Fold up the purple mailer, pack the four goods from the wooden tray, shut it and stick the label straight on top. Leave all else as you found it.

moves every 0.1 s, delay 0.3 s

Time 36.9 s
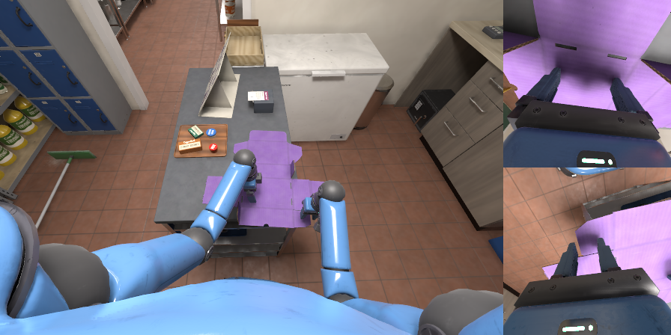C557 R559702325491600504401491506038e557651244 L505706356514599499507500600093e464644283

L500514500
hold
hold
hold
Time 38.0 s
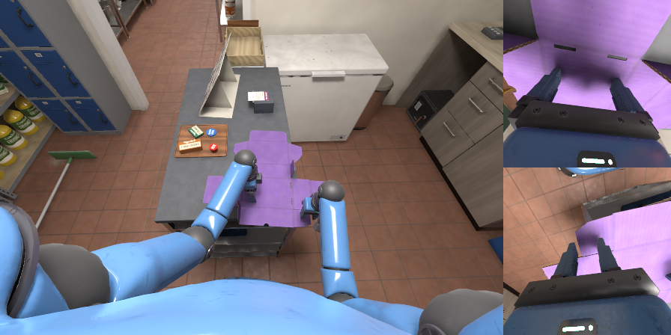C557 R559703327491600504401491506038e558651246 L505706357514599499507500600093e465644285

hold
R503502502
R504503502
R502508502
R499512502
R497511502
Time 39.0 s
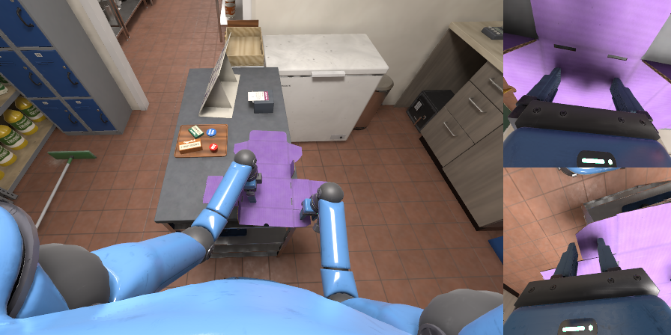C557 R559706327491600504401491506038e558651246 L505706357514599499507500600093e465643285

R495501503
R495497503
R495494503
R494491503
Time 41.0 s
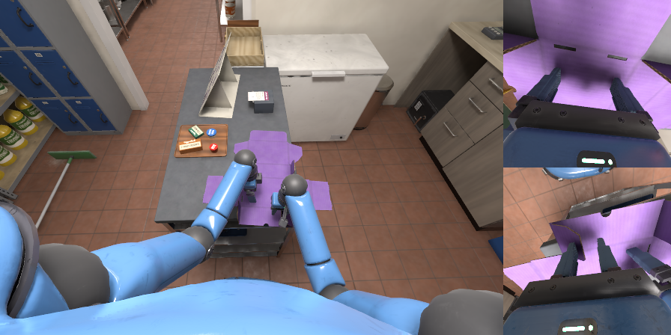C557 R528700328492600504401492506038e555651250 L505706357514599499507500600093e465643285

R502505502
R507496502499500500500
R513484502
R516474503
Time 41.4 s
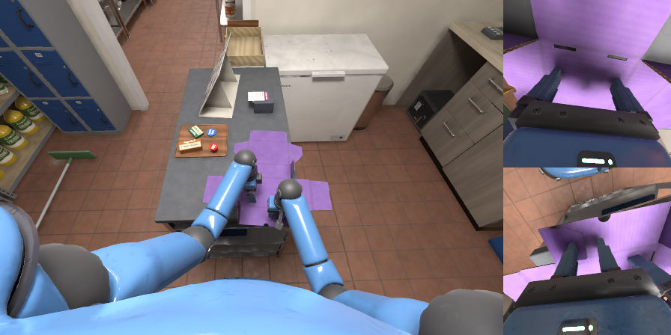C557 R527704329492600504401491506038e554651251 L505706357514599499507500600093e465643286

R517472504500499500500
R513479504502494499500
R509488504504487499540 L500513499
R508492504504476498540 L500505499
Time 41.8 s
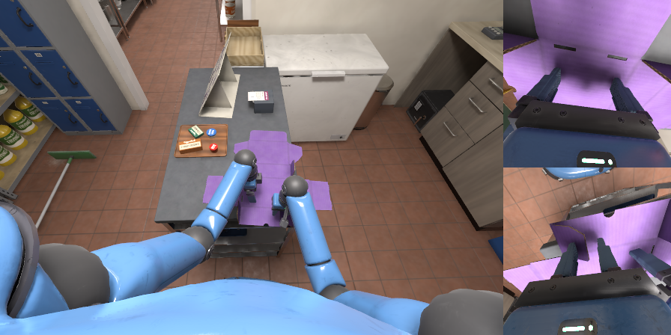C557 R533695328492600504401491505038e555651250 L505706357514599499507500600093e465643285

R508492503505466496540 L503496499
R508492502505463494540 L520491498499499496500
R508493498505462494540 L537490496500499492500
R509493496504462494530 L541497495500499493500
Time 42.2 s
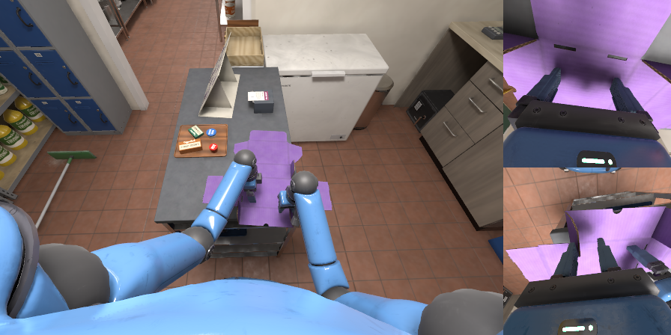C557 R537689328492599508403494477042e556651248 L505705356514599499507500600094e465644283

R510494496504463494500 L536504496500500495500
R510496496503463493500 L521508499500500497500
R510498496502463493500 L506511500
R510499495500462493500 L500511501
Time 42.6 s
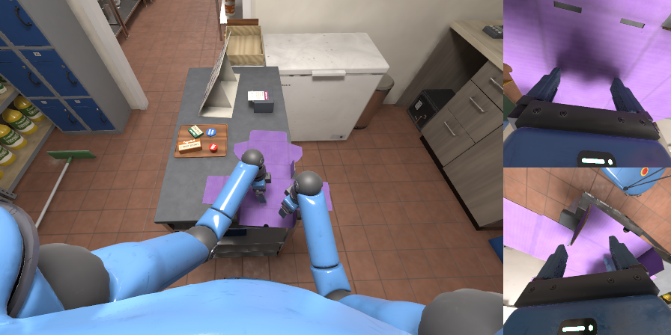C557 R541686328496599511431505428086e556651246 L520703354522598499506500600094e469642285

R509500494500465493500 L499513500
R506500497500479495500 L499516500
R503501501499493498500 L499518500
R501502504499499500500
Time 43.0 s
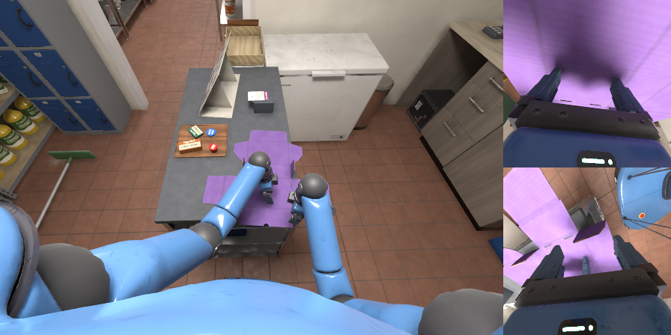C557 R545685326500599512482512402094e557651243 L524705355524597499506500600093e471641287

hold
hold
hold
hold
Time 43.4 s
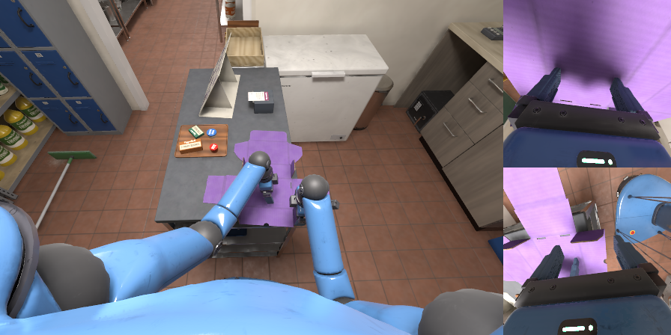C557 R546685325501599512495512401094e557651244 L524706356524597499506500600093e471641288

hold
R501502504
hold
hold
L499518500
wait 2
R502518504496500500500
R503533504492501501500
R502536504491501501500
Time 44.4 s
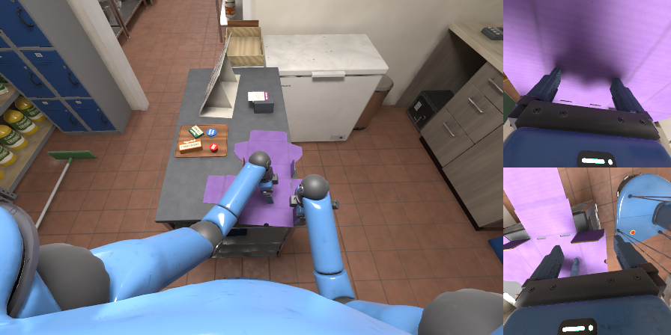C557 R546685326501599512494512401094e557651244 L524705356524597499506500600093e471641288

R501531504493500500500
R501523503496500500500
R501514504
R501507510
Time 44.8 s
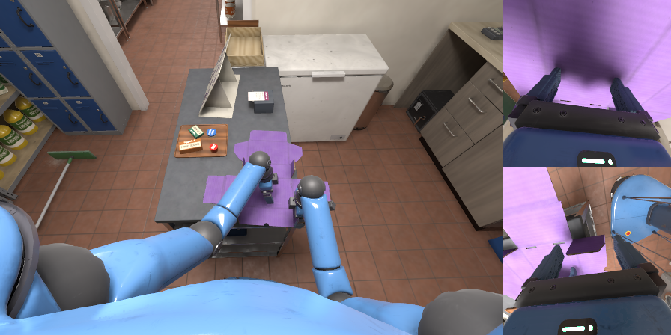C557 R547697326500600502494502400094e556651248 L524705356524597499506500600093e471641288

R501503516
R501497515
R501492510
R501486512
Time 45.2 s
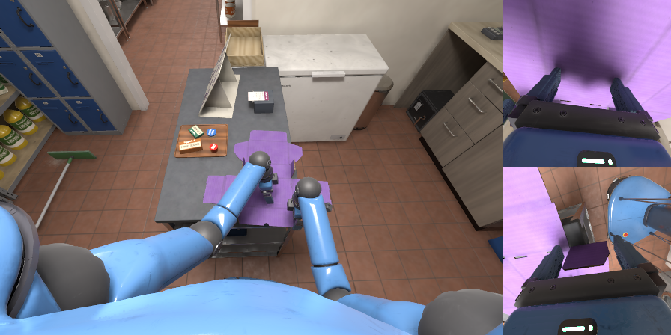C557 R547702328500600500493500400094e556651251 L524705356524597499506500600093e471641288

R502483516
R502482522502500500500
R502481528503500500500
R502483533503500500500
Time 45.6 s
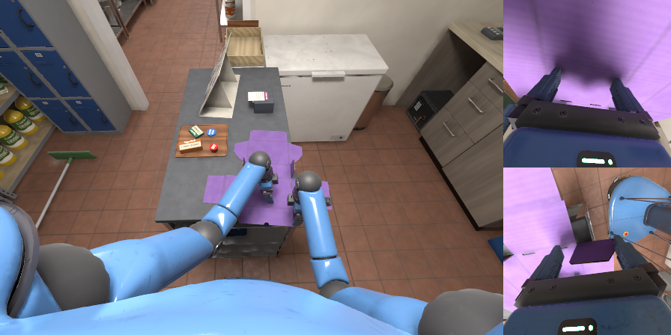C557 R547697331500600499494499400094e556650255 L524706356524597499506500600093e471641289

R500509497499500500500 L501503504499500500500
hold
hold
hold
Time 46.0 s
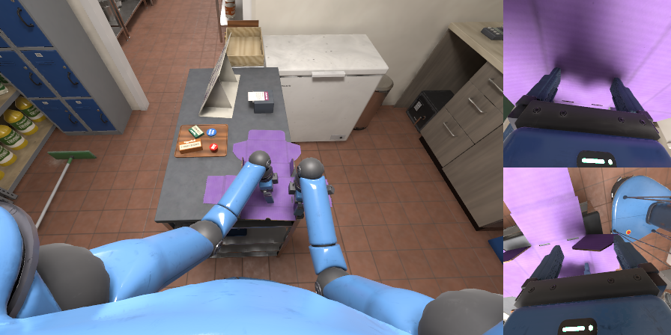C557 R547689339500600501494501400094e556649259 L524705356524597499505500600094e471641289

hold
R502501495501498500500 L499507498
R505503492502495500500 L499511498
R504505494 L499514498
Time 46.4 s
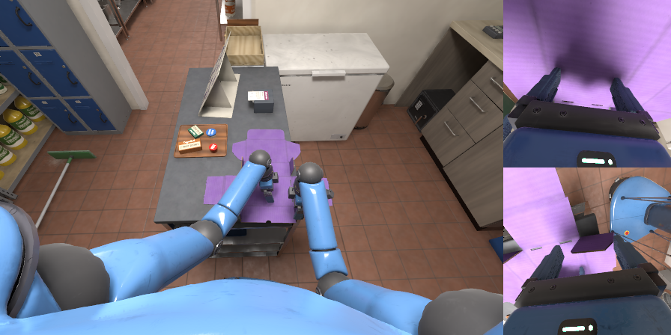C557 R547694333500600499494499400094e555650256 L524705356523597499505500600094e471641287

R502506498 L499517498
R501505502
hold
hold
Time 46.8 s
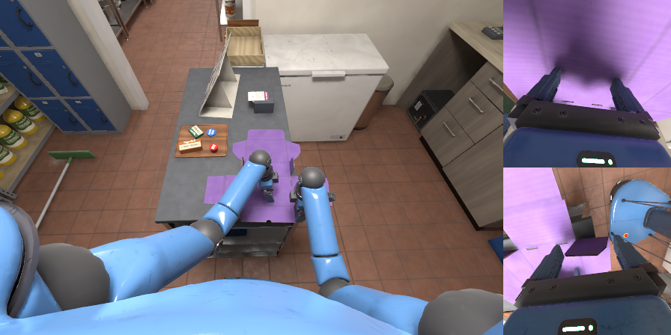C557 R548695331500600501498501400094e556650253 L524706357524597499505500600094e471640289

hold
hold
hold
R501501502
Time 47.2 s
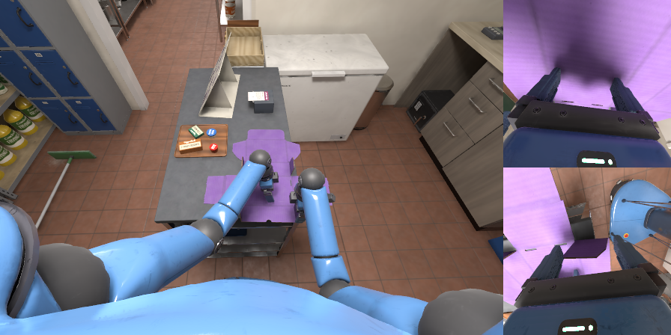C557 R549695331500600501498501400094e556650253 L524705357524597499505500600094e471640289

hold
R500501502
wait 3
R501501504
R501501506499500501500
R502500508
R502500508
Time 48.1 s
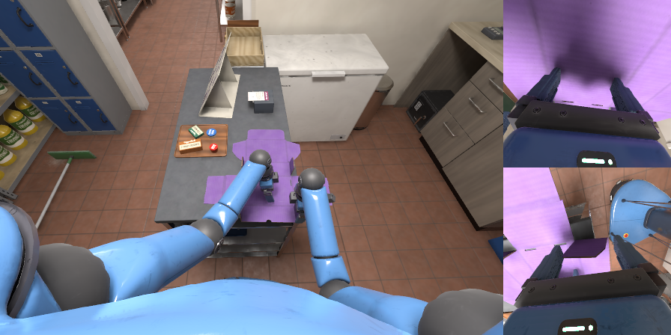C557 R548695331500600501498501400094e556650253 L524705357524597499505500600094e471640289

R501500508499500500500
R501500508
R501499508
R501499508
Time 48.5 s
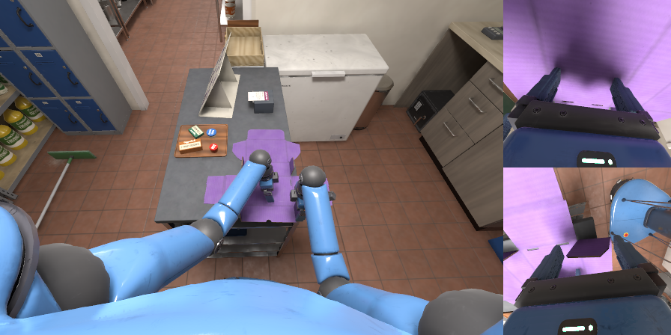C557 R549695333500600500498500400094e556650256 L524705357524597499505500600094e471640289

R501498507
R501497507
R501498508
R501498508
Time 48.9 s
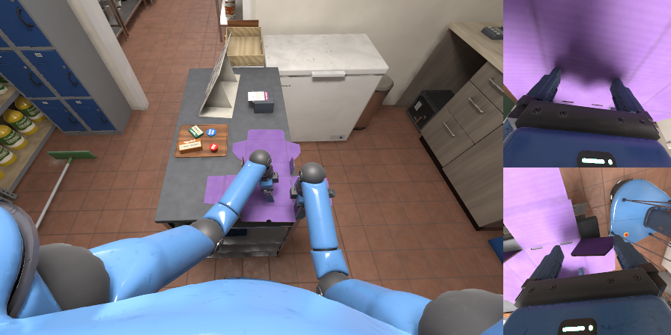C557 R549694335500600500498500400094e556649258 L524705357524597499505500600094e471640289

R500497508501500500500
R500497509
R501498509502500500500
R501499509
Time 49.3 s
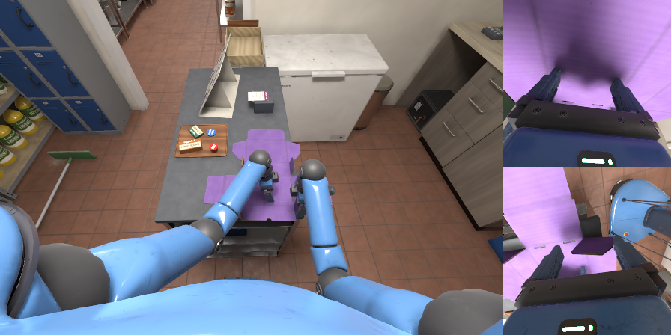C557 R549692336500600499498499400094e556649260 L524705357524597499505500600094e471640290

R501499510
R501499510
R501499510
R500499510
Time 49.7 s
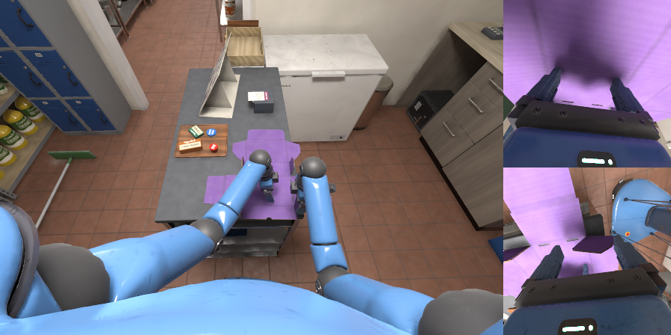C557 R549690338500600501498501400094e556649262 L524705357524597499505500600094e472640290

hold
hold
hold
R501500513
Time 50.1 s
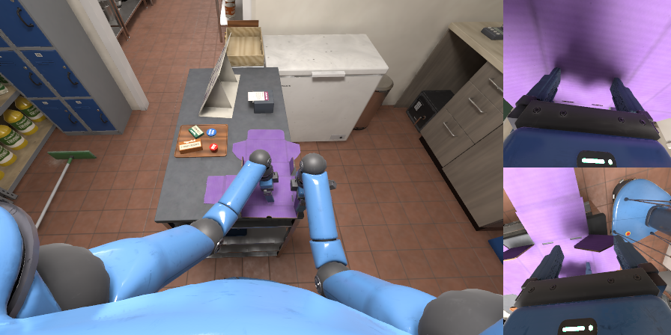C557 R549689340500600500498500400094e556648264 L524705358524597499505500600094e472640290

R501497521502500500500
R501497526
R501500527503500500500
R501503528
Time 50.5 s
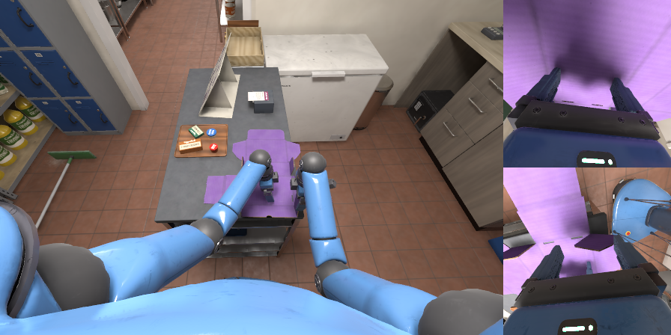C557 R549688343500600500498500400094e555647267 L524706358524597499505500600094e472640290

R502506529503500500500
R502509529503500500500
R501510528
R501502529
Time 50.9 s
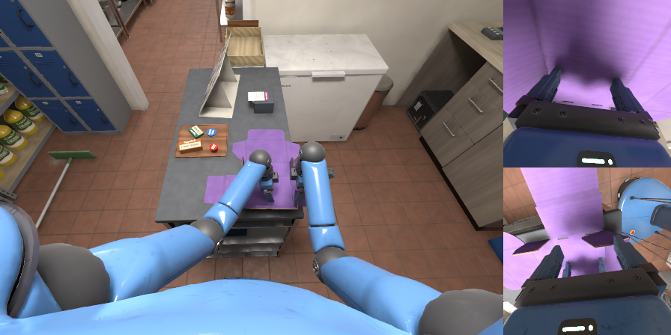C557 R549686352500600502498502400094e555644276 L524706358524597499505500600094e472640290

R502492531
R502493532
R501500532499500500500
R501504533498500500500
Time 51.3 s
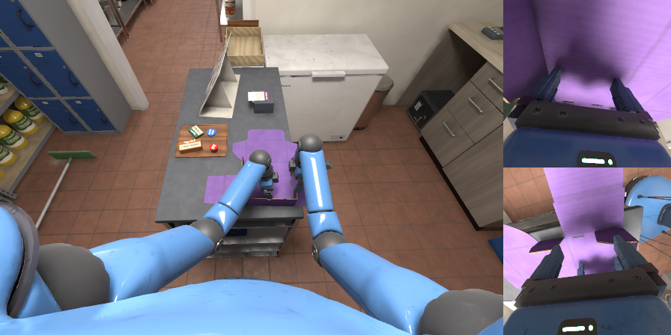C557 R549686364500600504498504400094e555639285 L524705357524597499505500600094e471640289

R501504533498500501500
R501504532498500501500
R501503530498500500500
R501502519
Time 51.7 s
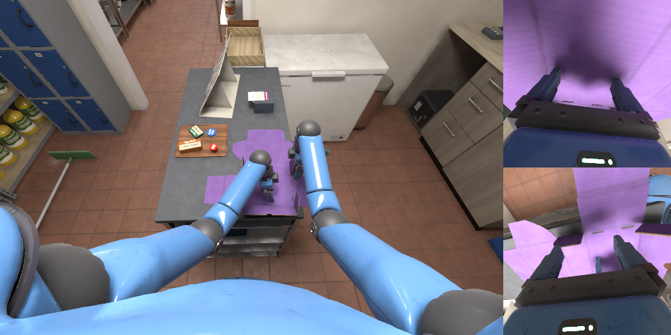C557 R550685377500600502498502400094e554630299 L524705357524597499505500600094e471640289

R501502508
hold
hold
R500502503
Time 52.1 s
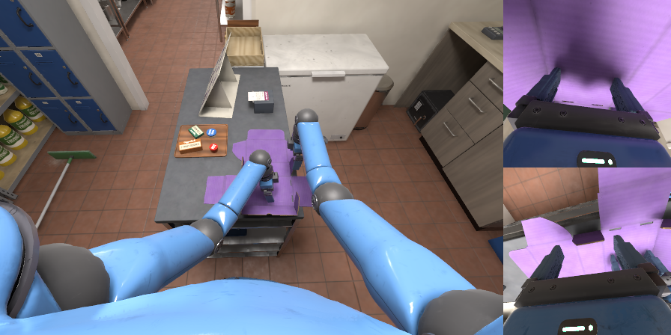C557 R550686386499600499498499400094e554622307 L524705357524597499505500600094e471640289

R500505503
R501516503
R501528503
R501530503
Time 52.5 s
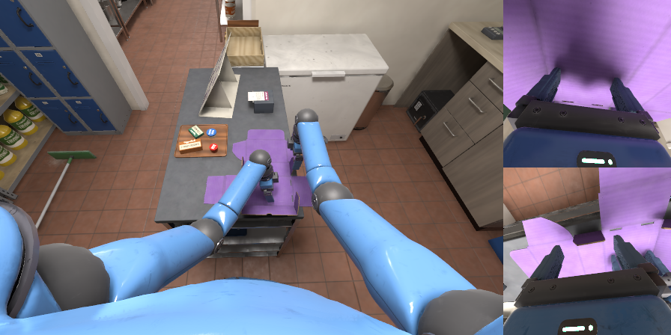C557 R550686386499600500498500400094e554622307 L524705357524597499505500600094e471640289

R500525503
R500518502
R501512502
R501507499
